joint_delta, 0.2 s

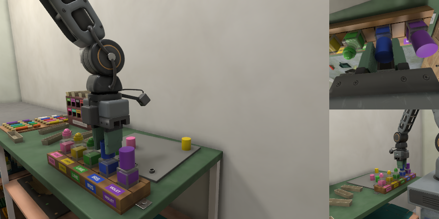R joints 12 14 133 0 33 167, 377 -68 99, 0 0 -100, 0 -100 0, 30. Torso joints 509. Base. Camera 143 -418 250, 77 61 -18, 62 -78 -1

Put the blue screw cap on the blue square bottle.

R501500500501499511515 B500500500
